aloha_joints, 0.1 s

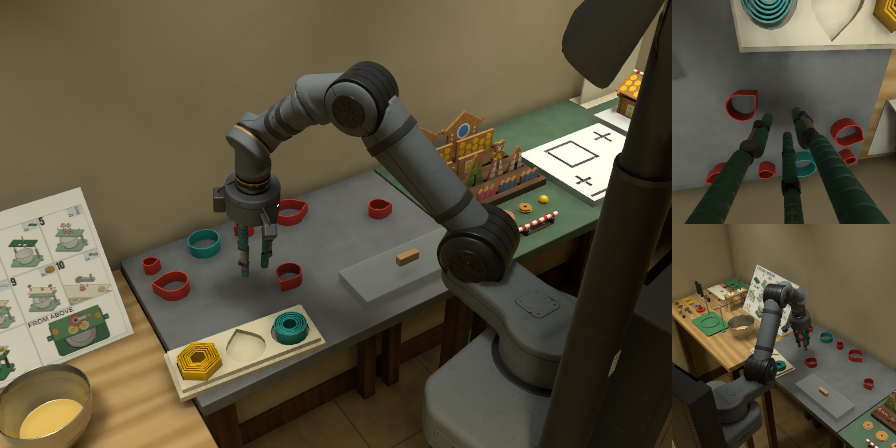R joints 10 -29 37 92 -15 50 -17, 638 115 76, 14 3 -99, -41 91 -3, 36. Torso joints 722. Base. Camera -233 677 944, 59 -53 -61, -68 -73 -2
[0.172, -0.509, 0.649, 1.602, -0.259, 0.872, -0.297, 0.28, 0.722, 0.000, 0.000, 0.000]

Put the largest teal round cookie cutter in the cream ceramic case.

[0.154, -0.423, 0.754, 1.410, -0.260, 0.882, -0.281, 0.22, 0.722, 0.000, 0.000, 0.000]
